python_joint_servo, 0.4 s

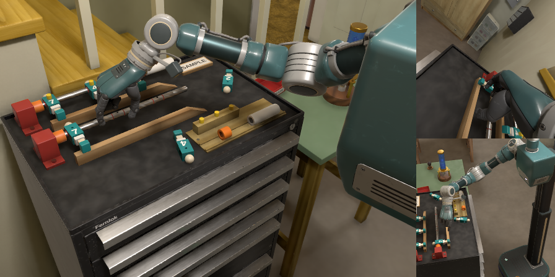R joints 48 18 -43 76 62 -67 -39, 632 20 95, 14 4 -99, 34 94 8, 36, tips 15 12 124, 15 82 126, 6 43 74, -10 40 65, -22 39 58. Torso joints 890. Base. Camera 18 472 651, 47 -61 -64, -78 -63 2
arm.servo_j([0.846, 0.314, -0.747, 1.333, 1.083, -1.165, -0.673])
arm.gripper.move(0.036)
arm.move_thumb(0.015, 0.012, 0.124)
arm.move_index(0.015, 0.082, 0.126)
arm.move_middle(0.006, 0.043, 0.074)
arm.move_ring(-0.010, 0.040, 0.065)
arm.move_little(-0.022, 0.039, 0.058)
torso.move(0.890)
base.move(0.000, 0.000, 0.000)

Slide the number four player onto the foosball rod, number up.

arm.servo_j([0.739, 0.452, -0.637, 1.453, 1.276, -1.310, -0.539])
arm.move_thumb(0.014, 0.012, 0.124)
arm.move_index(0.015, 0.083, 0.126)
arm.move_ring(-0.010, 0.040, 0.066)
arm.move_little(-0.021, 0.039, 0.060)
